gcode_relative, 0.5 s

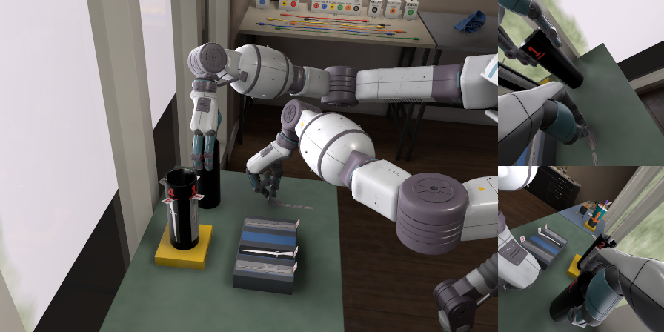R 856 -383 164, -1 0 -100, 39 92 -1, 66, tips 22 14 153, 30 99 155, 6 101 155. L 694 -336 43, -17 11 -98, -98 12 18, 0, tips 21 -47 154, 25 -63 154, 9 -55 78. Camera 1044 612 846, -24 -78 -58, -96 27 4

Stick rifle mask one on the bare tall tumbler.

T1 G91 G1 X0.1 Y0.1 Z0.0 A0.0 B0.0 C0.0 S51.3
T2 G91 G1 X-0.6 Y0.1 Z5.1
T2 M100 (thumb) 0.7 -1.1 -0.4
T2 M100 (index) 0.2 -2.0 0.7
